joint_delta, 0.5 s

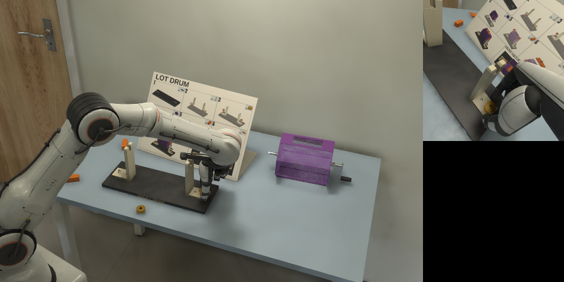R joints 27 38 88 27 62 -103, 665 -154 45, -12 8 -99, 80 60 -5, 21, tips 21 37 177, 21 96 178, 9 62 105, -14 57 93, -30 56 85. Torso joints 414. Base. Camera -356 -853 1116, 68 45 -58, 56 -83 1

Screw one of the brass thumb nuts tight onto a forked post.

R500500500500500500479t501509499i500492500m500500500r500500499l501500500 B500500500
